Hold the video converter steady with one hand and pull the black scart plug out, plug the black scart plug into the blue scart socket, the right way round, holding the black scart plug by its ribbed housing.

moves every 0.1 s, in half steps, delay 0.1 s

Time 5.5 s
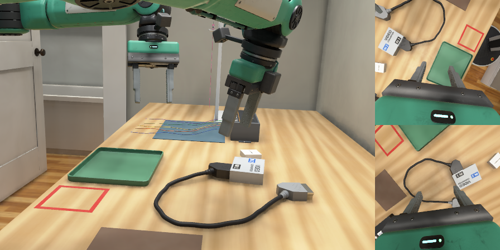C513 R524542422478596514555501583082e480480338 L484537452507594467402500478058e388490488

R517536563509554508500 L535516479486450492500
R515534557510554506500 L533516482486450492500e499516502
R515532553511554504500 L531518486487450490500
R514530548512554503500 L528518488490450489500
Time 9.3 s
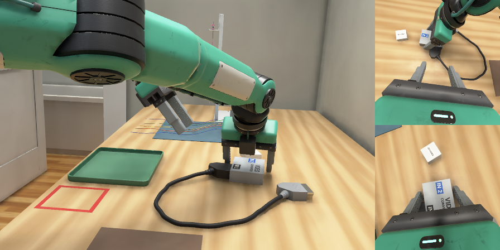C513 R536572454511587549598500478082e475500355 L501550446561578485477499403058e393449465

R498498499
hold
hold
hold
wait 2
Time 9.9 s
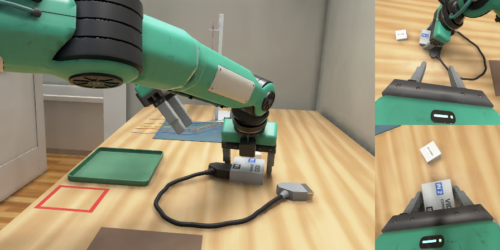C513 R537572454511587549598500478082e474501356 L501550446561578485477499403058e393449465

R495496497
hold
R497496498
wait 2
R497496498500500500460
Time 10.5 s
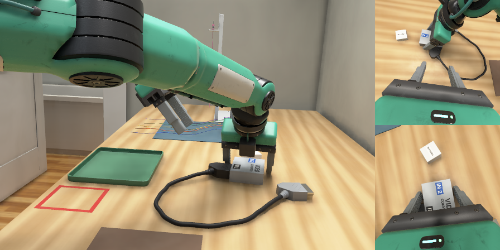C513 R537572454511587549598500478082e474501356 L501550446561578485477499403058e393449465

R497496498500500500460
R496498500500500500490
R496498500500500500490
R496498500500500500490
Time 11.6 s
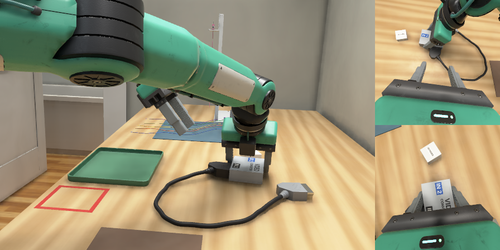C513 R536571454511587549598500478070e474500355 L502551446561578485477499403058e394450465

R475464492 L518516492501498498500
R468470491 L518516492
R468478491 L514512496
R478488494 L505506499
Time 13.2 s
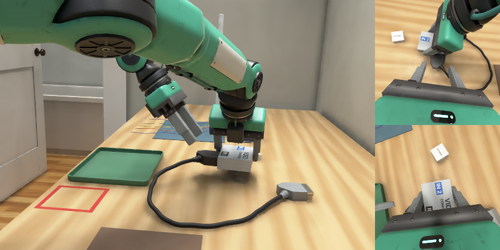C513 R530564452511587549598500478070e478491347 L506555445561578486478500402058e398455462

L503508499
R496496500 L509518496
L516530493
L522536494
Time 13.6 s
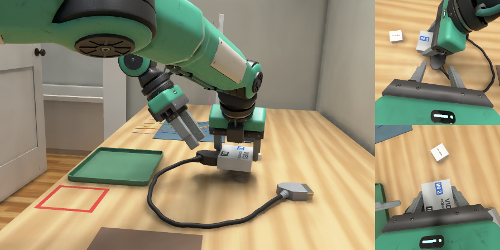C513 R530564452511587549598500478070e478491347 L507557445561578486478500402058e399458462

L522536494
L520530493
L513518494
L506508497
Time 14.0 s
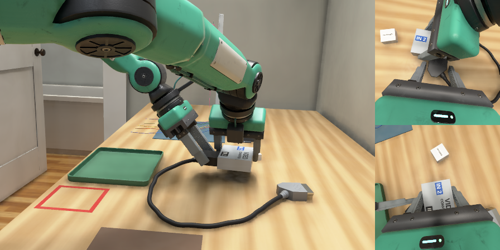C513 R530564452511587549598500478070e478491347 L513566443561578486478500402058e403468460

L501502498
hold
L497498501500498500500
hold
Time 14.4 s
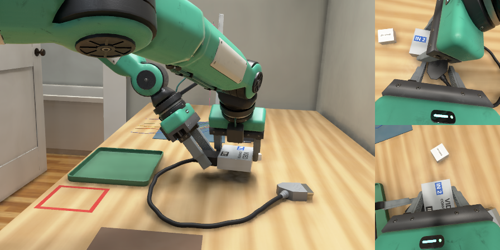C513 R530564452511587549598500478070e478491347 L514567443561578486479500402058e404470459

hold
L496496500501500498460
L496496500501500498460
L497498501500500500460
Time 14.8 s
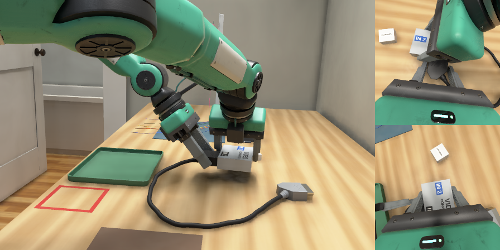C513 R530564452511587549598500478070e478491347 L514567443561578487479500402054e404470459

L498498499500500500490
L497498501500500500490
L497498498500500500490
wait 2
R496496500500500500500 L497498501
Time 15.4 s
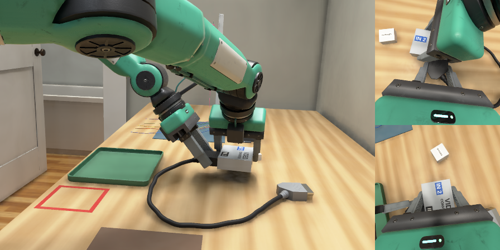C513 R530564452511587549598500478070e478491347 L514567443562578487479500402046e404470459

R500494500498498499500 L493498500499500502500
R503494499498496499500 L489496503
R506494497499494497500 L485498503501502503500
R511496493500494496500 L480498502501502505500
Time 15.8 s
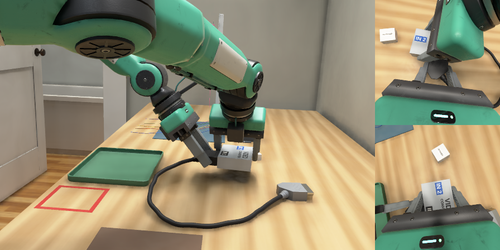C513 R529564452509587548598501479070e478492348 L514567443561578487480500402046e404469459

R512496491499494495500 L477500503
L475500504
R511496493500500496500 L472500504499502502500
R506496494 L474498505
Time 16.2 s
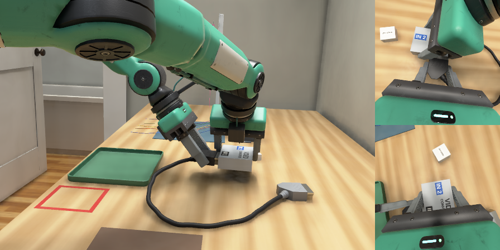C513 R531564452510587549598499481070e478492348 L511567444560579487479500402046e403468459

R490498501499504502500 L486494504498502499500
R488498500499506502500 L489498503499502497500
L490500501
R494496499500502500500 L496496500498500499500
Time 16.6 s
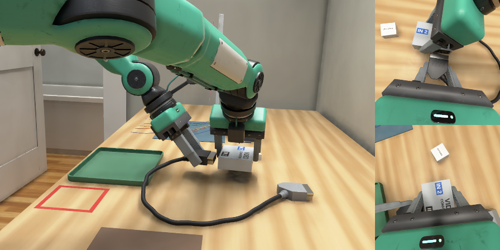C513 R530565452510587548598500479070e478492347 L509567444561578486478500402046e402466462

hold
L497498501
L496498500
hold
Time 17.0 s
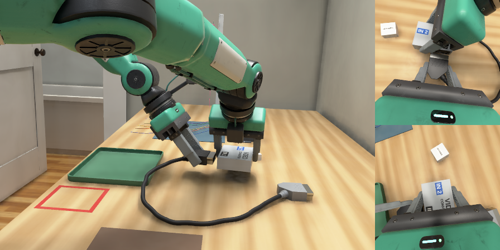C513 R530564452511587548598500478070e478491347 L509567444561578486478499402046e401466462

L495496501
L488498505501502498500
R494496494500496500500 L481498510503506499500
R488496488500490500500 L474498517502516501500
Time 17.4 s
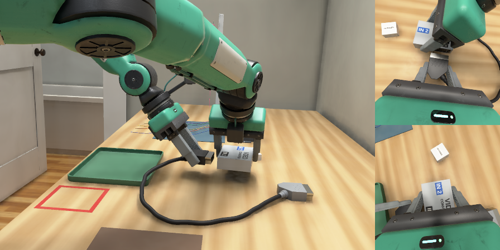C513 R530564452511587548598500478070e478491347 L508567445561578486478500402046e401466463

R482496480500484500500 L471498522500524500500
R476496474500474500500 L473500523497526501500
R473496470500466500500e507512476 L477498519497528501500
R475498472500464500500e502512480 L483496513500532500500
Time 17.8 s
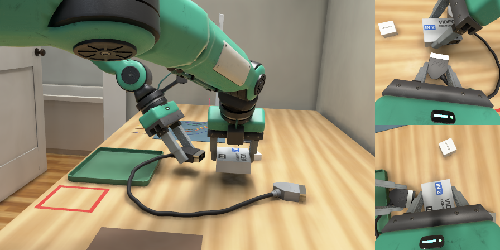C513 R526564447503587550600500494070e480492342 L502567450557578475461500408046e395471476

R475498472500464500500 L488498509500532500500e475578548
R475496472500464500500 L493498505500532500500
R473500470500464500500 L495500501500532500500
R473496470500462500500 L499496495498532499500
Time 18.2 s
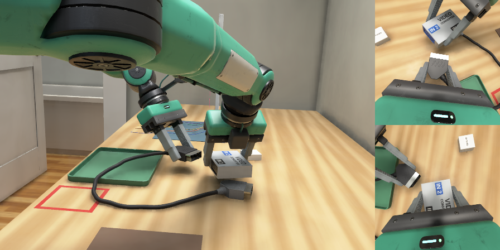C513 R521564441489587549597500522070e481494336 L500567452550578462439500421046e389485487

R474498469498462499500 L500498488498528499500
R476498470498464499500 L501498482500522500500
R477496473500466500500 L504496477500516500500
R481496477499472502500 L510498476500512500500
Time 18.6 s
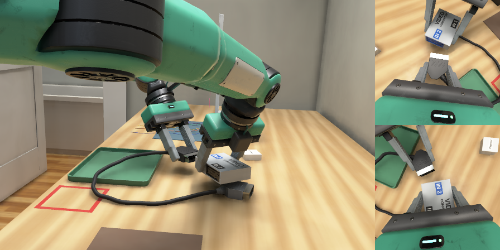C513 R516564434476587543587500549070e481496332 L501567449542578453425500434046e390493486

R485496482499480502500 L513496478500510500500
R490498489500488500500 L512498484500506500500
R494498494 L508498486
L502496492
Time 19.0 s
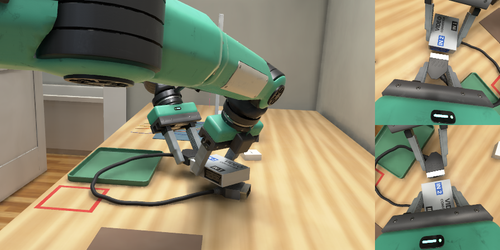C513 R514564431470587540580500560070e481497331 L504567445538578450421500439046e394496481

L499494497
hold
R497496501
hold
hold
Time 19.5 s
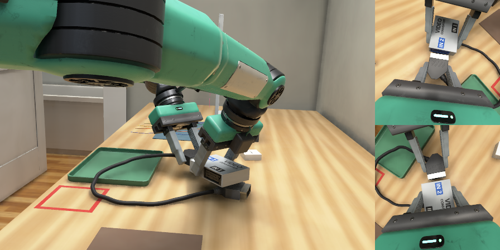C513 R513564431470587540580500560070e481497331 L505567444539578450421500438046e394496480

L499496497500504500500
L501496494
L502496492500502500500
L504496493
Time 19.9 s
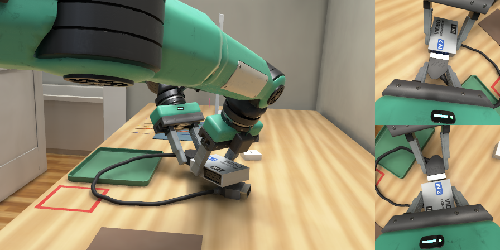C513 R513564431470587540580500560070e481497331 L506567443538578450420500440046e395497479

L502496492
L502498492
L501498494
L500498493
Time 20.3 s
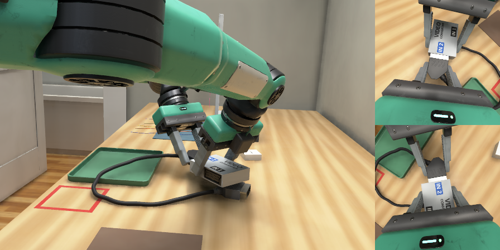C513 R514564431470587540580500560070e481497331 L507567442537578450420500440046e396498477

hold
hold
hold
R492496507502498501500 L501498491
R488496512503498502500 L505498487498500499500
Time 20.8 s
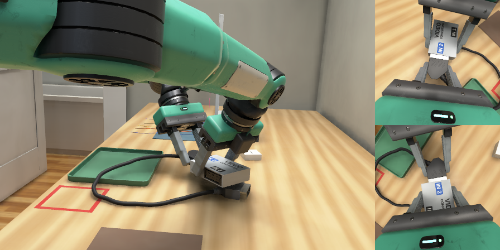C513 R514564431470587540580500560070e482497331 L507567442538578450420500440046e397498476

R485496514503498502500 L507498483498500496500
R480496518505498503500 L508498479496500495500
R476496521 L510498476
R475496523506496506500 L512498472495502497500
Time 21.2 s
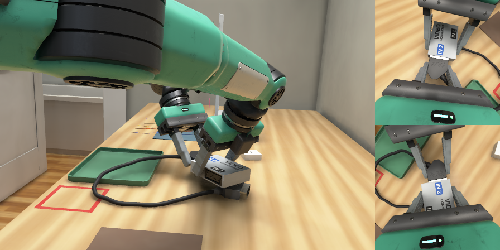C513 R514565431470586540580500560070e481498331 L508567441538577449420500440046e397498476

L510496471
hold
R479494516503496502500 L503496479498500496500
R483494509502496501500 L500496484499500497500
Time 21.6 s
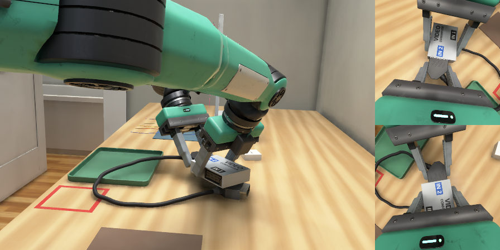C513 R514565431469586541580500560070e481498331 L509567441538577449420500440046e398499474

R489494503500498500500 L496496491500500500500
R495494497498498499500 L493498496502500501500
R497496498 L494498499
R498496499498500499500
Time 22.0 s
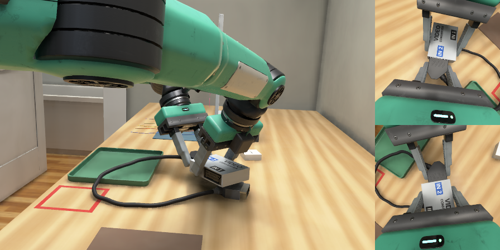C513 R513564431470587540580500561070e481497331 L508567440538577450420500440046e397498475

hold
hold
L495498501502502501512
hold
hold
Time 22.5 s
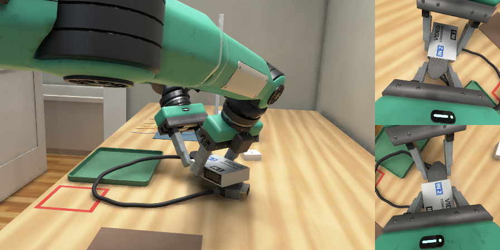C513 R514564431470587539580500560070e481497331 L508567440537578449420500440058e397498475

hold
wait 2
L495494501
L493488505
R497496501 L488478512
